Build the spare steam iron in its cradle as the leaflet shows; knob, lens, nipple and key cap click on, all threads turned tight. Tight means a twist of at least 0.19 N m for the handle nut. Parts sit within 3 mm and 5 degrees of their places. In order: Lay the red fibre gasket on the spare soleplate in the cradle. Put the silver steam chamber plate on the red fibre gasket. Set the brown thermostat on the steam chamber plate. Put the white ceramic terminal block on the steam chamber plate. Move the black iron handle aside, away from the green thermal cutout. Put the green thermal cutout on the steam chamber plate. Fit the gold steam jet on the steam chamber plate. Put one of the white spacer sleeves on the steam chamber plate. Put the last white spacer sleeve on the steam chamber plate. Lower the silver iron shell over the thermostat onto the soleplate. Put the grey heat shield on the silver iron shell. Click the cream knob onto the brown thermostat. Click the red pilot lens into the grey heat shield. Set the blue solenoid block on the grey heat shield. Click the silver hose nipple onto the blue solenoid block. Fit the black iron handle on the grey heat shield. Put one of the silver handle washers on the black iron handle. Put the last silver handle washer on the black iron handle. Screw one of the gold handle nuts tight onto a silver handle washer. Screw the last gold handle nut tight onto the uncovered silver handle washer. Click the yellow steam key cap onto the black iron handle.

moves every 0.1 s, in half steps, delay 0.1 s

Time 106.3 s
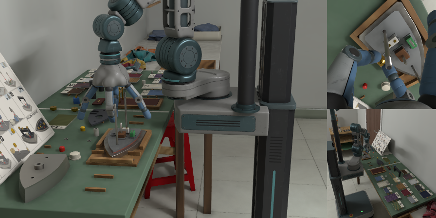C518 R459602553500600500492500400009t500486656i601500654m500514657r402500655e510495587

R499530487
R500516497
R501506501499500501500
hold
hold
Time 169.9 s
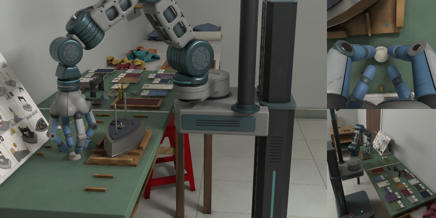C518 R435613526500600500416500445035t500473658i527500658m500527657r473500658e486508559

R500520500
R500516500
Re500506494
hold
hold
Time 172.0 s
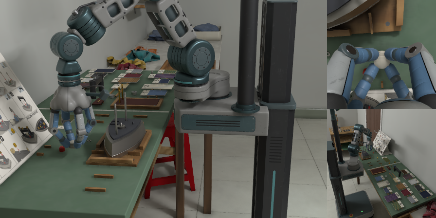C518 R435607527499600500416499445022t500480657i521500657m500521657r479500658e488506560

R542414553501496499500t500512494i482500491m500481490r520500489
R553420562t500513494i480500490m500479489r522500488
R563432564500496497500i480500489e587472546
R568446560
R566468543501498499500
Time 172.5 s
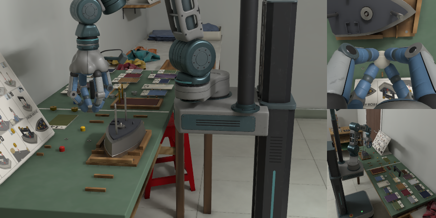C518 R450585543499600499418499442022t500481657i521500657m500521657r480500658e511496575

R562488527501498499500
R559512509
R556530493503496497500
R542546487
R525552489
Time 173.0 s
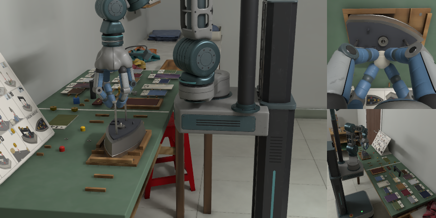C518 R464588545500600500420500440022t500481657i521500657m500521657r480500658e522495578

R512546495500500500500
R504532499
R500516500
R500506500
hold
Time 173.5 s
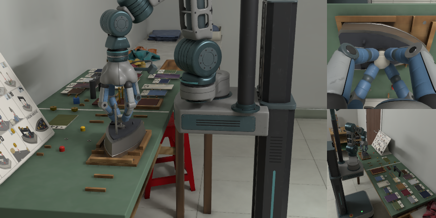C518 R466597544500600500420500440022t500481657i521500657m500521657r480500658e520496576

hold
Rt500515492i477500487m500476486r525500486
Rt500518490i473500484m500472483r529500482
R500502503m499471483
R500504503499500501500i472500484
R499504501m499471482r529500482
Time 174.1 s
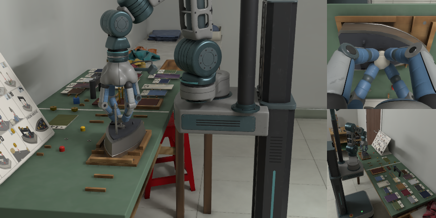C518 R466597544500600500420500440021t500481657i520500657m500521657r480500657e520496576

R497504500
R497504500
R499504501
R500504500
R500508500
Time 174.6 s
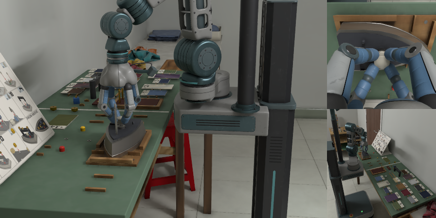C518 R466598545500600500420499440021t500481657i520500657m500521657r480500657e520496576

R500510500
R500510500
R500510500
R500510500
R500510500
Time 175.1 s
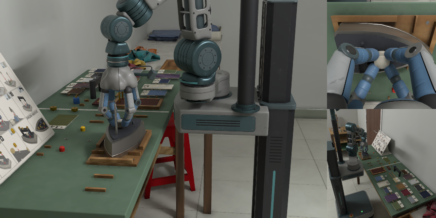C518 R466601544500600500420499440021t500481657i520500657m500521657r480500657e518496575

R500514500
R500518500
R500522500
R500524500
hold
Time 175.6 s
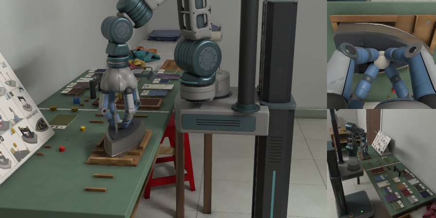C518 R466601544499600499420499440021t500481656i520500657m500521657r480500657e518496575

R500502500
hold
hold
hold
hold
